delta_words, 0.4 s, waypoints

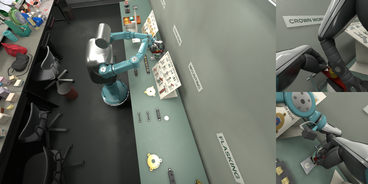R 142 1037 1064, 2 100 3, 89 -3 45, 5, tips 15 35 124, 24 51 125, 8 58 125. L 259 1037 1077, 41 73 -55, -80 58 18, 0, tips 15 -45 123, 21 -54 126, 4 -52 125. Base. Camera 1168, -3 90 44, 100 3 0

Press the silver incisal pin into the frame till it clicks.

R right 1 down 8 tipnear 1 tipleft 1 close 5t504527489i496488494m497486494 L right 1 down 10 tipleft 1t500496499i500504499m500502499 B500501500
